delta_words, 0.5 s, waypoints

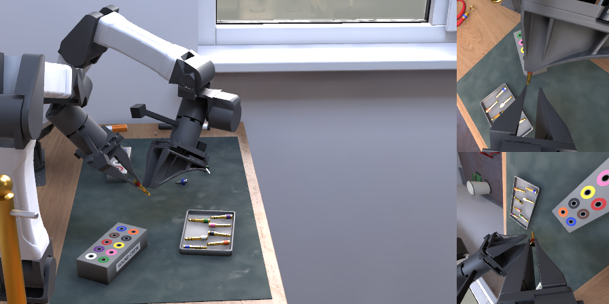R -170 639 1230, 57 79 21, -68 60 -43, 8. L -143 659 1263, -28 78 -57, -63 30 72, 22. Camera 767, 1 43 91, 100 -1 0

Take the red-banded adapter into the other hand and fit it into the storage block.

R left 35 up 2 near 53 tipnear 6 cw 7 tipleft 24 close 5 L left 4 up 25 away 76 cw 9 tipright 17
